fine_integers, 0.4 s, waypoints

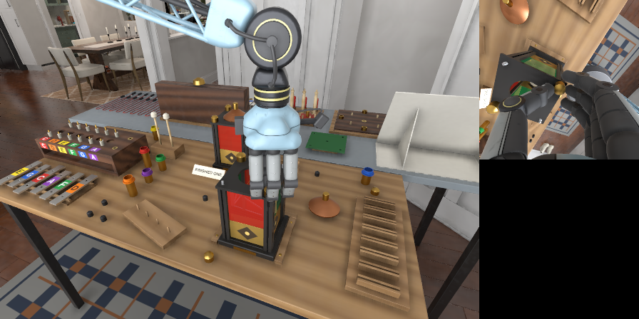R 521 -296 214, -1 0 -100, -96 -28 1, 20, tips 0 -21 175, 30 14 176, 0 22 179, -30 15 176. Base. Camera 99 -362 541, 81 25 -53, 27 -96 -4
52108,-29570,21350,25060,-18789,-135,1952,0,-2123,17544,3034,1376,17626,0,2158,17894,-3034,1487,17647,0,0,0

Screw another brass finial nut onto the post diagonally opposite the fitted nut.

52058,-29578,21231,19836,-24261,-81,407,0,-1274,17247,3034,1309,17633,0,1197,17591,-3034,1360,17619,-21,1,0
